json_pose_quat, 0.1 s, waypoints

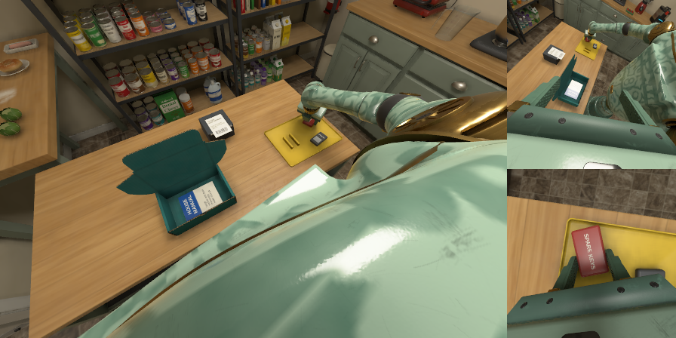R 408 -619 23, 11 -41 -91, -96 -28 1, 51. L 344 200 522, -2 -81 -59, -99 -8 13, 110. Base. Camera 85 -39 623, 39 -29 -88, -59 -80 0
{"right": {"position": [0.408, -0.619, 0.023], "rotation": [0.134, 0.781, -0.586, 0.169], "gripper": 0.051}, "left": {"position": [0.344, 0.200, 0.522], "rotation": [0.348, 0.675, -0.583, 0.289], "gripper": 0.110}, "base": [0.000, 0.000, 0.000]}

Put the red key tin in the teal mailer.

{"right": {"position": [0.409, -0.617, 0.045], "gripper": 0.040}, "left": {"position": [0.344, 0.200, 0.523]}}
